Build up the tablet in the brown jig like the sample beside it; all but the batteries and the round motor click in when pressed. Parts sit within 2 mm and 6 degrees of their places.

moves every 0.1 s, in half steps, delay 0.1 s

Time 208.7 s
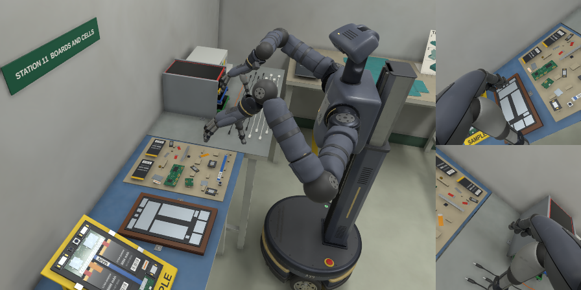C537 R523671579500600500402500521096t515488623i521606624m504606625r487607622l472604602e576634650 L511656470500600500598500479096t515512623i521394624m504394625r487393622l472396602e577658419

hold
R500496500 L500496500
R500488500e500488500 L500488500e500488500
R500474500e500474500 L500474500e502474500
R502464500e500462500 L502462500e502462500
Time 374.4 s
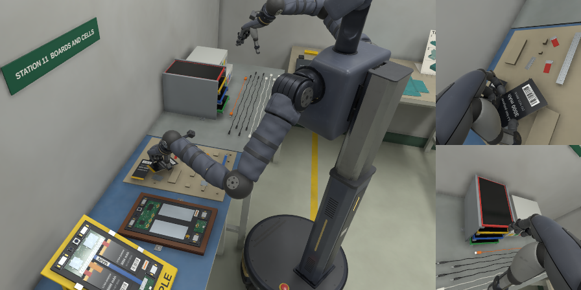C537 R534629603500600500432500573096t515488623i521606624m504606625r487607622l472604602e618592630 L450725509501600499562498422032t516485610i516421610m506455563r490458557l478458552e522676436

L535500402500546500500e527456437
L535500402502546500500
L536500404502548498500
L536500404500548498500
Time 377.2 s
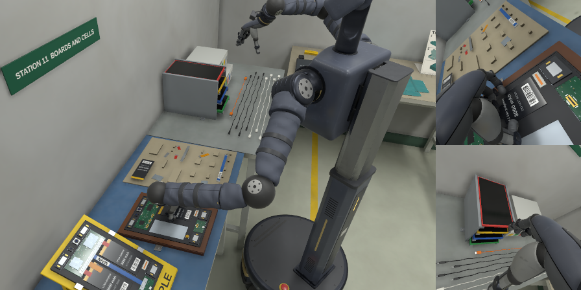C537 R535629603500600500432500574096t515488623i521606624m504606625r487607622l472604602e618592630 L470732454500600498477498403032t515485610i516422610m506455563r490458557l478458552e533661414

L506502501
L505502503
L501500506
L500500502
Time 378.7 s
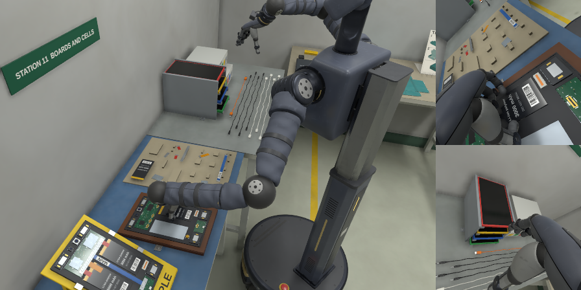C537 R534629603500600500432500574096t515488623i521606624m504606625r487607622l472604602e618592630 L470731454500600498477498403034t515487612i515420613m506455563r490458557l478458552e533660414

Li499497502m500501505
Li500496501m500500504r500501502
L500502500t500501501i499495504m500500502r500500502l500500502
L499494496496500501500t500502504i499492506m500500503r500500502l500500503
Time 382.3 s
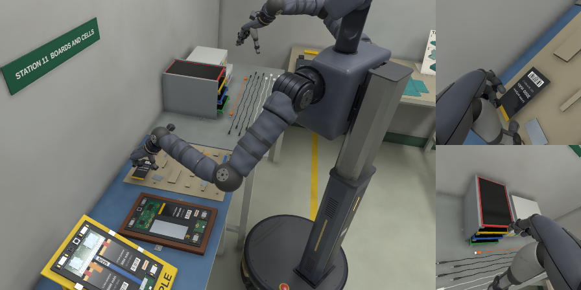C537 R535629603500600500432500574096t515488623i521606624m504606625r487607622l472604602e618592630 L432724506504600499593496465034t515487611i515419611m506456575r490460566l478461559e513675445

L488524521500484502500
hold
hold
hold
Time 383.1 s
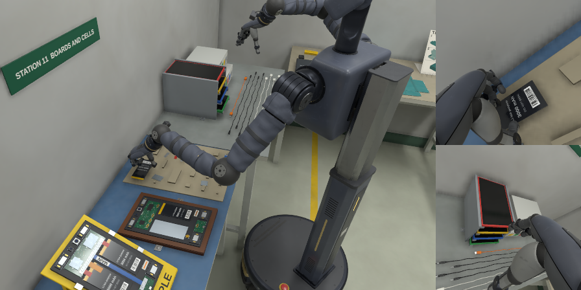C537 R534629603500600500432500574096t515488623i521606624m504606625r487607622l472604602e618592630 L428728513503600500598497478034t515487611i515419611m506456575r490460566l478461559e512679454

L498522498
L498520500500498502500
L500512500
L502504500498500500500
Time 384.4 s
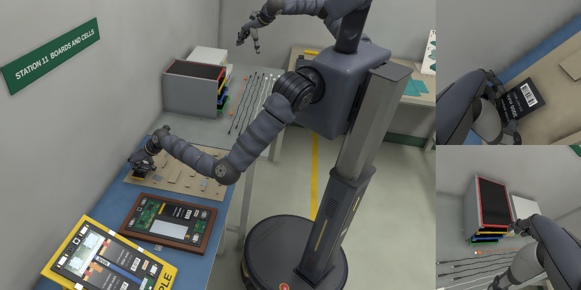C537 R535629603500600500432500574096t515488623i521606624m504606625r487607622l472604602e618592630 L428733512502600499598498479031t515485610i516422609m506456573r490460565l479461559e513680456

Lm500500497r500500497
L502498500m500500497l500499498
L502490500m500500497r500499498
L500478500
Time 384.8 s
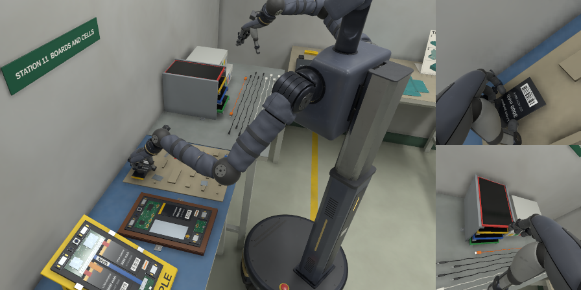C537 R535629603500600500432500574096t515488623i521606624m504606625r487607622l472604602e618592630 L428733512502600499598498479031t516485609i516422609m506456569r490460562l479461556e513680456

L501470496500502500500t500495499i500505499m500500498r500499498l500499499
L510466479500512500500
L521468458500524500500t500493498i500506498m500499498r500499498l500499498
L532480433500538500500
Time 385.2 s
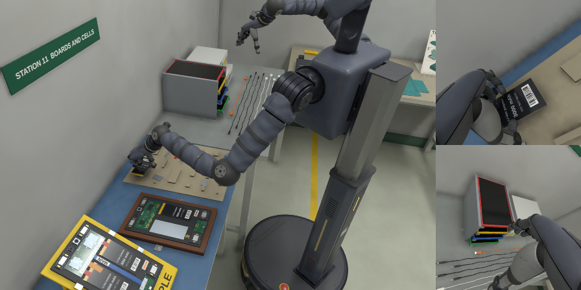C537 R534629603500600500432500574096t515488623i521606624m504606625r487607622l472604602e618592630 L429727511502600499597498475031t516485609i516422609m506456567r490459560l478459554e512679452

L541494417500548500500t500492499i501507498m500500497r500499498l500499498
L545500410502552500500
L546498412502554500500m500500498r500499498l500500498
L544498412502554500500
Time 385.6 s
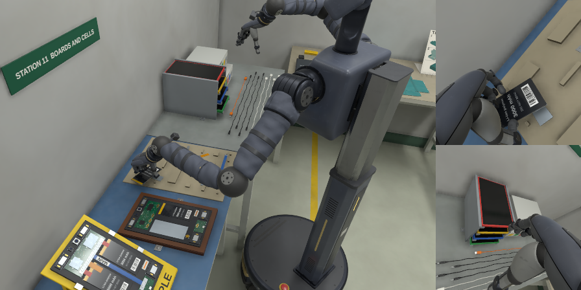C537 R534629603500600500432500573096t515488623i521606624m504606625r487607622l472604602e618592630 L437725494502600499584498445031t516485609i516421609m506456564r490458558l478458552e517668430

L544500412500552500500e531450440
L543500410500552500500e537472457
L543500410502552500500
L543500410502554500500
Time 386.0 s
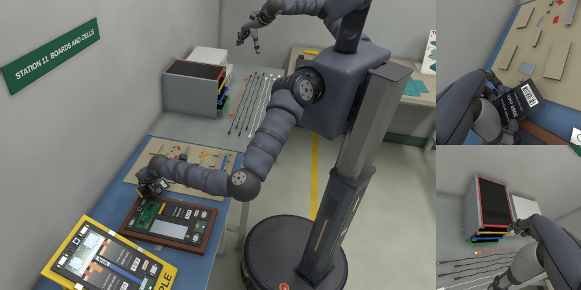C537 R535629603500600500432500574096t515488623i521606624m504606625r487607622l472604602e618592630 L446725475500600498556498417031t516485609i516421609m506456563r490457557l478459551e524657416

L546500412500554500500
L546500412500554500500
L546502412502554498500
L546502412502554498500
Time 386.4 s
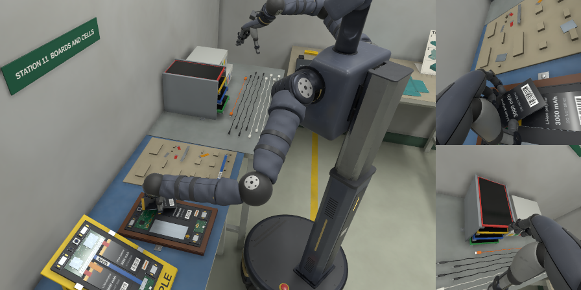C537 R535629603500600500432500574096t515488623i521606624m504606625r487607622l472604602e618592630 L455724456499600499520500402031t516485609i516421609m506456563r490457557l478459551e531656412

L542502415500552500500
L535508428500542498500
L527514449500530498500
L515512474498516498500e492492500
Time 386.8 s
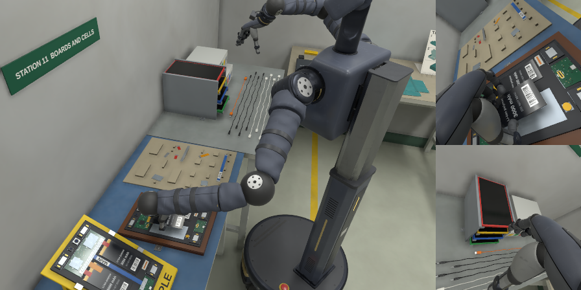C537 R535629603500600500432500573096t515488623i521606624m504606625r487607622l472604602e618592630 L464725438499600501484501401031t516485609i516421609m506456563r490457557l478459551e531654411

L506506490498506498500
hold
hold
L500512502
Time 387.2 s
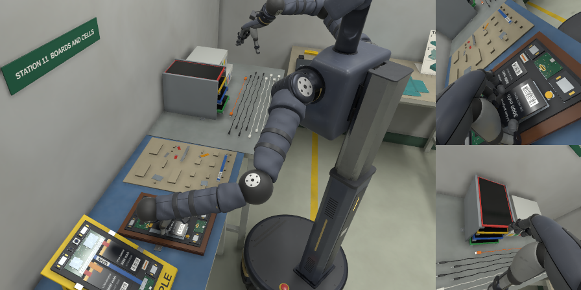C537 R534629603500600500432500574096t515488623i521606624m504606625r487607622l472604602e618592630 L466727434499600501476500403031t516485609i516421609m506456563r490457557l478459551e530653411

L500526502500498500500
L500526500
L500516500
L502508500
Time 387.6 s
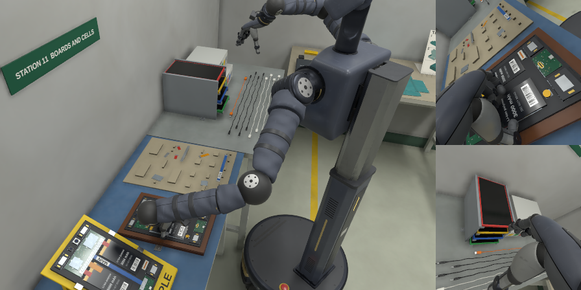C537 R534629603500600500432500574096t515488623i521606624m504606625r487607622l472604602e618592630 L466731434500600501477500403031t516485609i516421609m506456563r490457557l478459551e529655412

L502502500
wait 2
L500500502
L501500504
L498500502
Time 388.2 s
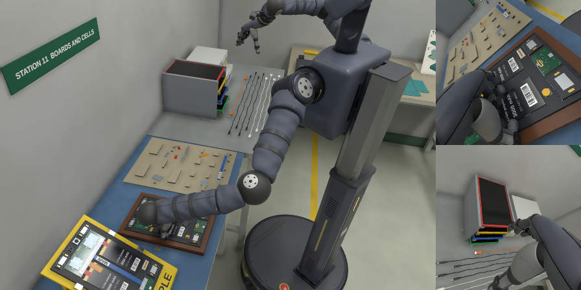C537 R535629603500600500432500574096t515488623i521606624m504606625r487607622l472604602e618592630 L466732435499600500477500403032t515485609i516421609m506456563r490457557l478459551e529655413

L496500499
L497500497500500500500
L501500494
L503500497
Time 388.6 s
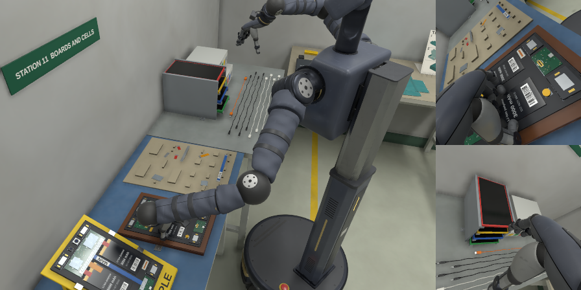C537 R535629603500600500432500574096t515488623i521606624m504606625r487607622l472604602e618592630 L466732434499600500477500403032t515485609i516422609m506456563r490457557l478459551e529655413

L506500501
L505500503
L501500506
L501500504
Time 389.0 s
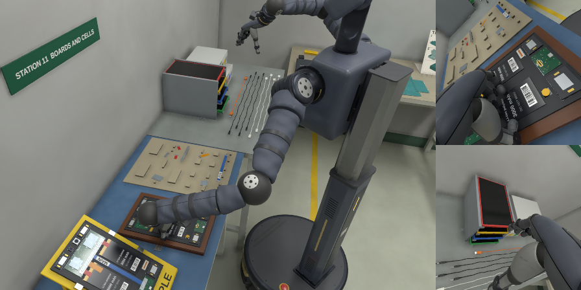C537 R534629603500600500432500574096t515488623i521606624m504606625r487607622l472604602e618592630 L466732434499600500478500403031t515485610i516421609m506456563r490457557l478459551e529655412

L500500500t502492498m500499499r499500499
L500500498
hold
hold
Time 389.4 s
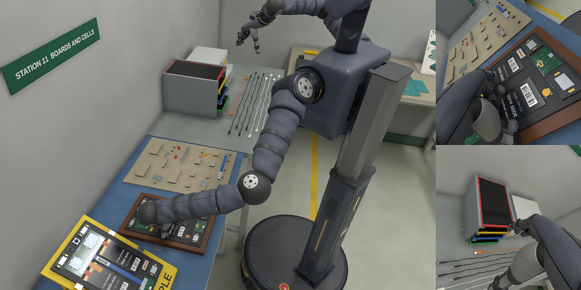C537 R534629603500600500432500574096t515488623i521606624m504606625r487607622l472604602e618592630 L466732434500600500477500403032t515485609i516421609m506455562r490457556l478459551e529655413

Lt501494498i501505499
L500496500t500498500i500502500
L500492500t500501501i500499501
L500490500t499502503i499498504
Lt499504506i499496506
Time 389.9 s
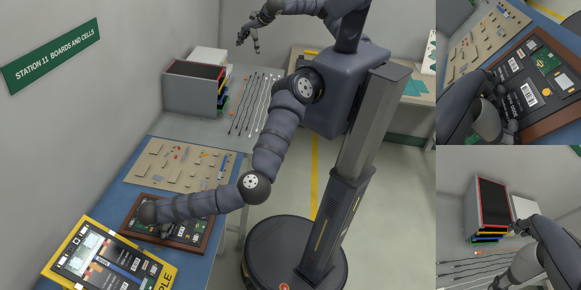C537 R534629603500600500432500574096t515488623i521606624m504606625r487607622l472604602e618592630 L466731434500600500477500403032t516485609i516421609m506455562r490457556l478459551e529655412

Li500496506m500501505r500500503l501501504
Lt500503503m500501506r500501504l500501503
Lt498502501m500500506r501503504l501502505
L502500498t499504503i500496504m500501505r501502504l501501504
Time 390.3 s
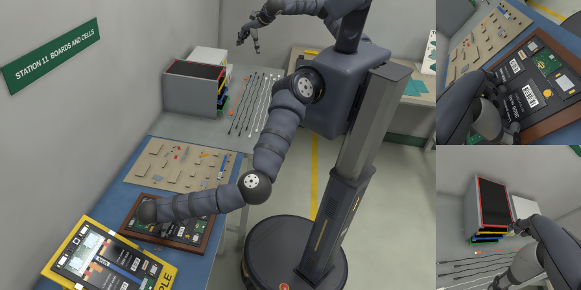C537 R535629603500600500432500574096t515488623i521606624m504606625r487607622l472604602e618592630 L466730434499600500477500403037t515489615i515417616m506456566r490458559l478460553e529655412

L499492494494500501500t500505504i500495505m500501505r500502504l501501504
L495484487488500501500m500501504r500500502l500500503
L491480477486500501500i499496502m500500503r500500502l500500502
L489478472486500503500i499500500r500500502
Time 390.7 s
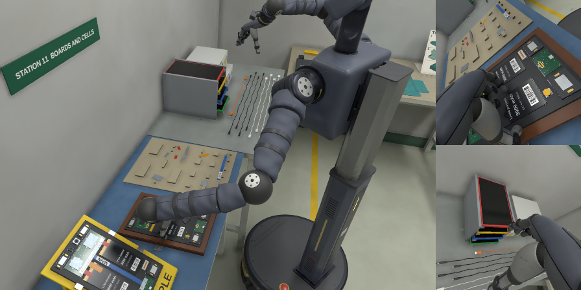C537 R535629603500600500432500573096t515488623i521606624m504606625r487607622l472604602e618592630 L465728433499600496477496403044t514493619i515412621m506457573r490460563l479461558e530653411

L489486468488500503500i500501499
L489496470488500503500t500499500i500502499r500500502
L492504481492500502500
L496510493
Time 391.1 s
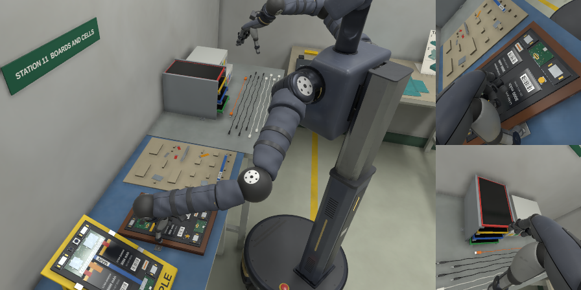C537 R535629603500600500432500574096t515488623i521606624m504606625r487607622l472604602e618592630 L463725426497599487478487403044t515494619i515413620m506456574r490460565l478461559e528650410

L500514498e496498501
L502514500
hold
L502508500
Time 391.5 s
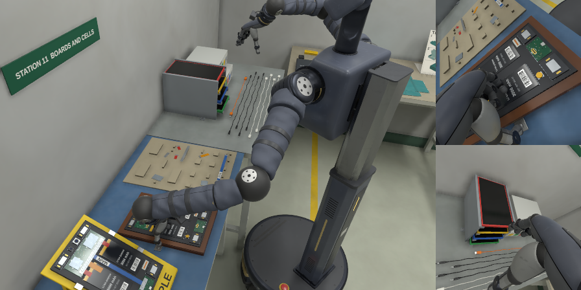C537 R535629603500600500432500574096t515488623i521606624m504606625r487607622l472604602e618592630 L462727425497599486478486404042t515493619i515414620m506456574r490460566l479461559e527649410

Li501499500
hold
L502504498t501498497i501502494
L502490498t502490488i502511488
L500472502498498500500t501489488
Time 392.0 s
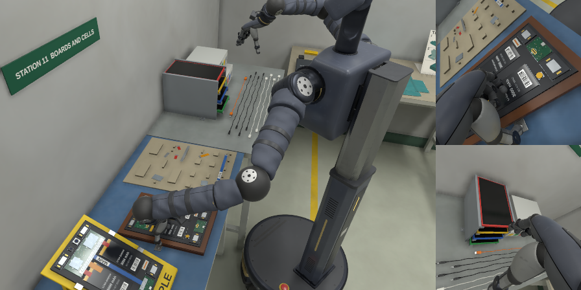C537 R535629603500600500432500574096t515488623i521606624m504606625r487607622l472604602e618592630 L462728425497599486478486404041t515492619i515415618m506456574r490460566l479461559e527649410

L508468519500488500500t500492492i500503496
L517474539502474500500t499500500i500502498m500500499r500499499e542512488
L525486558504458499500t500498499i500502500m499500500r500499500e562532494
L533494573506448501500i500504498m499500500e576550501
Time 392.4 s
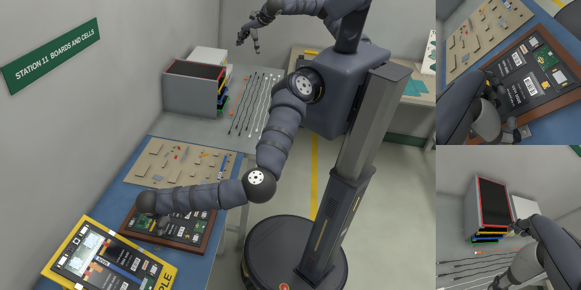C537 R534629603500600500432500574096t515488623i521606624m504606625r487607622l472604602e618592630 L464722429498599486487486402026t516482608i516424608m506456574r490460566l479461559e533649408

L534500578506444501500t501495497i501505498m500500498r500500498l500500498e580556509
L535500580504444501500t500500499i500501500m501500500r499500500l500500501e576546509
L535500580504444501500t500498499i500502500m501500499r500500499l501500500
L537500580506442501500t500501500i499498501m500500502r500500501l501500501
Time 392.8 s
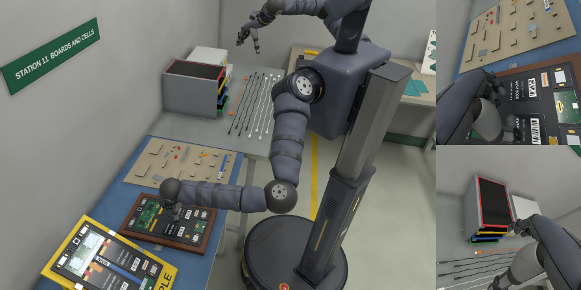C537 R535629603500600500432500574096t515488623i521606624m504606625r487607622l472604602e618592630 L471722446503599490527489404021t516479606i517429606m506456573r490460565l478461558e549659409

L537500580507442503500
L537500580505444503500l500500501
L537500582505444503500i500499500e564556549
L537500582505442505500e567570571
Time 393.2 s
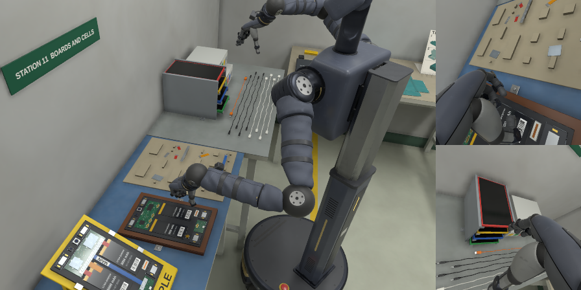C537 R535629603500600500432500574096t515488623i521606624m504606625r487607622l472604602e618592630 L479722463504600495564493423022t516479606i517428607m506456575r490460566l479461559e562666412

L537500580503442505500e567574585
L536502578503442503500e551560579
L534514578501444504500e539546571
L531528575501446506500e534538570
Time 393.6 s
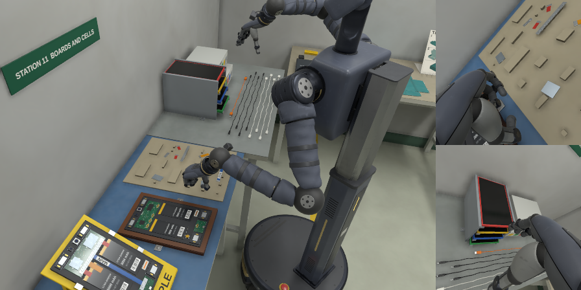C537 R535629603500600500432500574096t515488623i521606624m504606625r487607622l472604602e618592630 L487722481502600500590498457023t516479606i517427607m506456575r490460566l479461560e576681429

L526536562501454506500e523530558
L520534545499466504500e510518537
L511522522498482502500e502508518
hold
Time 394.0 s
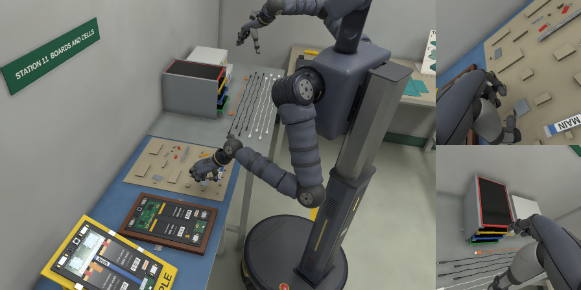C537 R535629603500600500432500574096t515488623i521606624m504606625r487607622l472604602e618592630 L493728495499600500599501489023t516479606i517427607m506456575r490460566l479461560e581687441

L500502498
hold
hold
hold
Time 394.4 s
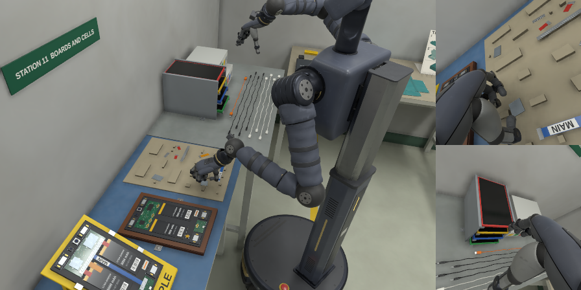C537 R535629603500600500432500573096t515488623i521606624m504606625r487607622l472604602e618592630 L494729495498600500600502492023t516479606i517427607m506456575r490460566l479461560e581687442

L498516500e489496488
L498532500e481494478
L498532498e481494480
L500522500e486496485
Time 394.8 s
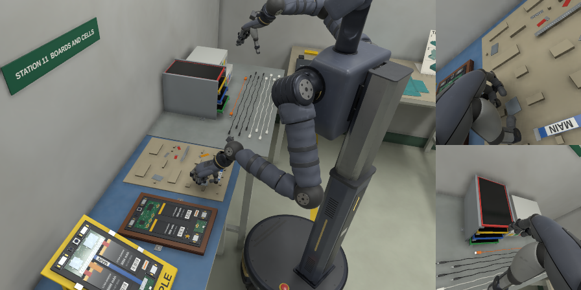C537 R535629603500600500432500574096t515488623i521606624m504606625r487607622l472604602e618592630 L493733495498600500600502492023t516479606i517427607m506456575r490460566l479461560e579687439

L500512500500498500500e492496492
Le498498498
hold
Lt501500501
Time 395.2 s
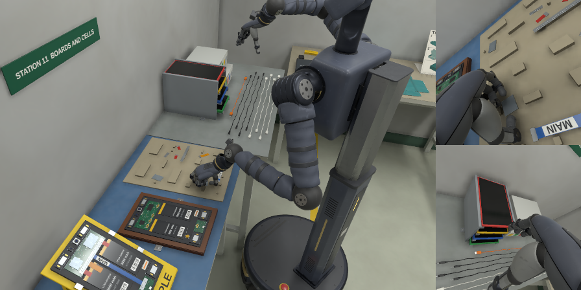C537 R535629603500600500432500574096t515488623i521606624m504606625r487607622l472604602e618591630 L493736495498600500600502493023t516480606i517427607m506456575r490460566l479461560e577686437

Lt501496501i500504501
Lt501495500
Lt501495500i501505500
Li501505500
Lt500498500i500505500
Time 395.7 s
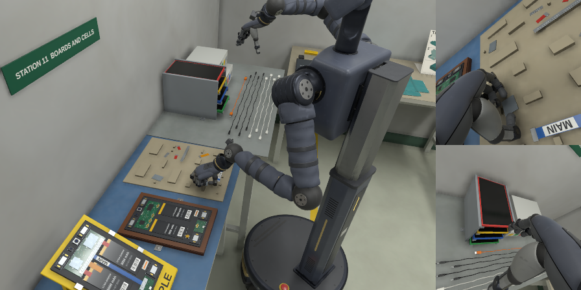C537 R535629603500600500432500574096t515488623i521606624m504606625r487607622l472604602e618592630 L493736495498600500600502493017t517475606i517430608m506456575r490460566l479461560e577686437

Li500505500
Lt500497500i500505500
Li500503500
Lt500499499i500502499m500500499l500500499
Lt501497498i501504498m500500497r500500497l500500497
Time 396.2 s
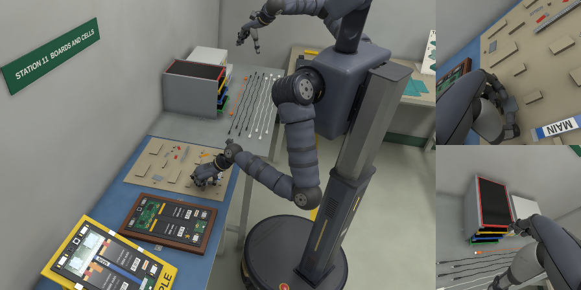C537 R535629603500600500432500574096t515488623i521606624m504606625r487607622l472604602e618592630 L493736495498600500600502493013t517474607i517435608m506456574r490460566l479461560e577686437

Ll501500497
Lt500496499i501506498m500500497r500500497
Lm500500497r500500497l501499498
Lm500500497l500500498
Lm500500497r500500497l500500498
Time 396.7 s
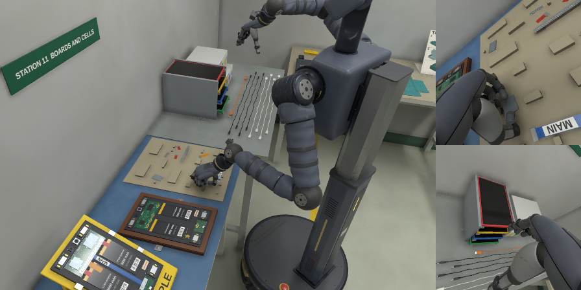C537 R535629603500600500432500574096t515488623i521606624m504606625r487607622l472604602e618592630 L493736495498600500600502493013t517473606i518434608m506456570r490460562l479461556e577686437

L500500500m500500497r500500497l500500498
L500494500e492498492
L500488500t500496498m500500497r500499497l500499498e486494485
L500478500
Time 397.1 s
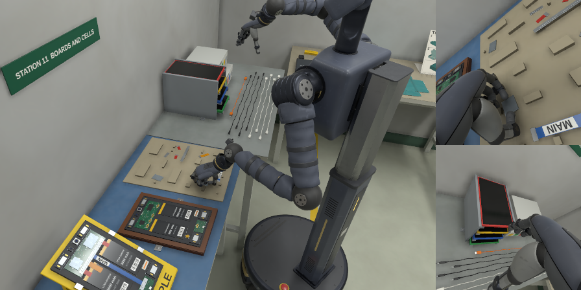C537 R535629603500600500432500574096t515488623i521606624m504606625r487607622l472604602e618592630 L493735495498600500600502493013t517473607i517435608m506456567r490460559l479460554e577686437

L497470497m500500497l500499498
L484458483500502500500m500499498r499499499
L468450466500504500500
L449468446500504500500
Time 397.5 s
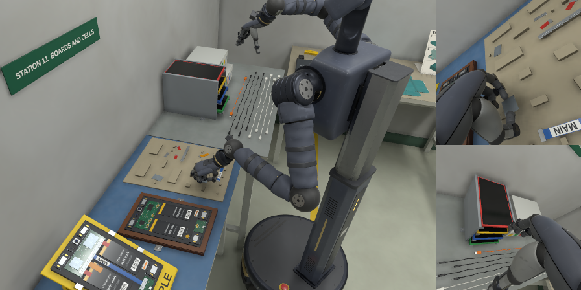C537 R535629603500600500432500574096t515488623i521606624m504606625r487607622l472604602e618592630 L492729494498600500600502492013t517473607i517435608m506456563r490459557l478459551e574684433

L435490433500506500500r500498499l500499499
L430500428500506500500
L432500427500506500500
L432498427500506500500e455458455
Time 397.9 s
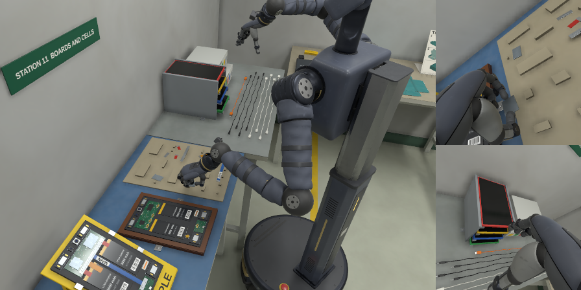C537 R534629603500600500432500573096t515488623i521606624m504606625r487607622l472604602e618592630 L479725481499600500599501488013t517473607i517435608m506455563r490457556l478458551e565678424

L432498427500506500500e453456457
L430500426500506500500e455458465
L430500426498506500500e456460471
L432500427498506502500e455460475
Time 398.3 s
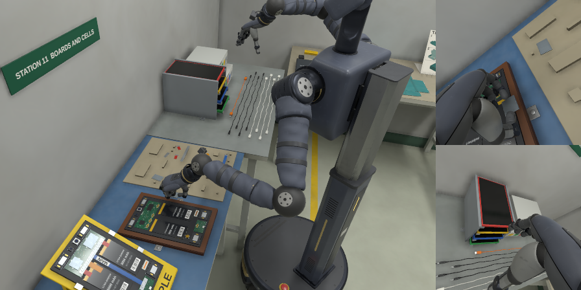C537 R535629603500600500432500573096t515488623i521606624m504606625r487607622l472604602e618592630 L464725465499600501599501483013t517473607i517435608m506455563r490457556l478458550e555669415

L433500429500506502500
L432500427500504500500
L433502429500504500500
L446514443498504500500
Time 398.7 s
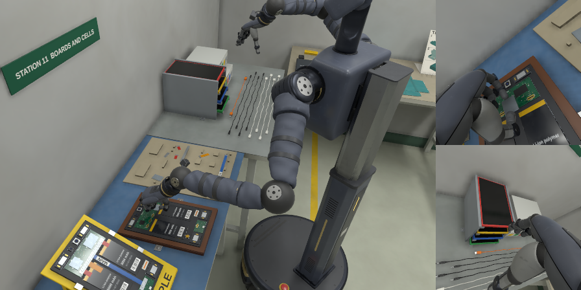C537 R535629603500600500432500574096t515488623i521606624m504606625r487607622l472604602e618592630 L449725449499600500598501479013t517473607i517435608m506455563r490457556l478458550e544660410

L462524459498504500500
L483518479
L494506493500500502500
L502500500
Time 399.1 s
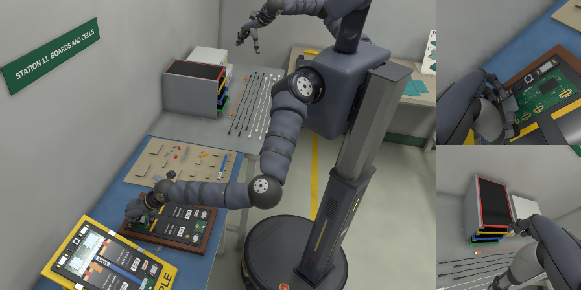C537 R534629603500600500432500574096t515488623i521606624m504606625r487607622l472604602e618592630 L440728440499600500597501476013t517473607i517435608m506455563r490457556l478458550e536656410

hold
hold
L500508500507500496500
L500514500513498493500
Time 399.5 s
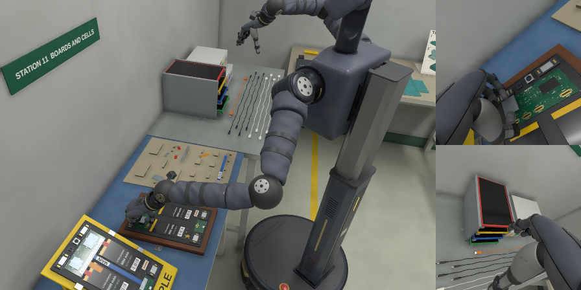C537 R535629603500600500432500574096t515488623i521606624m504606625r487607622l472604602e618592630 L440728440498600500597502477013t517473607i517435608m506455563r490457556l478458550e537657410

L500512500509498496500
L502510500503500497500
hold
hold
